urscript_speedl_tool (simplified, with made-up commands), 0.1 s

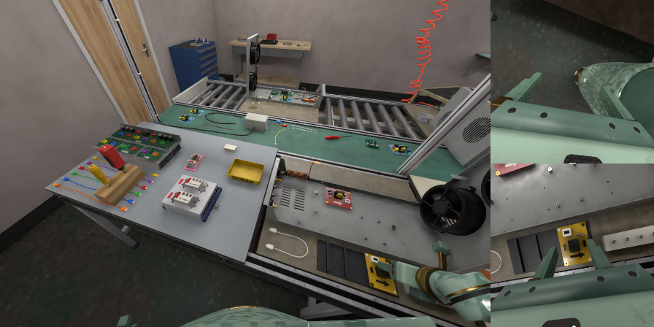R 455 582 125, 13 91 40, 95 0 -31, 56. L -328 797 -19, 9 92 37, 97 -1 -23, 110. Base. Head -2 45. Camera 1471, 0 71 71, 100 0 0

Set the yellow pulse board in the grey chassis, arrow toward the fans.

right: speedl(in_tool([-0.046, 0.003, 0.102, 0.00, 0.00, 0.00]), a=5)
right: rq_move(125)
left: speedl(in_tool([0.000, 0.000, 0.000, 0.00, 0.00, 0.00]), a=5)
left: rq_move(0)
set_base([0.000, 0.000, 0.00])
set_head([0.00, 0.00])
